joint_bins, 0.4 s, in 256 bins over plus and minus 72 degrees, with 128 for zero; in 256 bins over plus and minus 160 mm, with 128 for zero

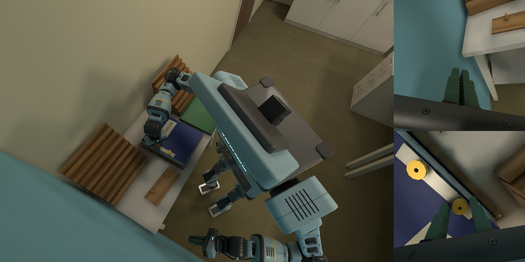R joints 46 65 -56 121 62 -85 -43, 342 -325 83, 0 0 -100, 100 6 0, 34. L joints -9 39 -13 131 30 -31 140, 371 194 118, 75 -51 -43, -66 -48 -57, 4. Torso joints 497. Base. Camera 400 170 1126, -26 -41 -87, -90 44 6

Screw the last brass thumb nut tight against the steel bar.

137 130 117 128 130 132 45 78 128 128 128 128 128 128 128 16 128 128 128 128
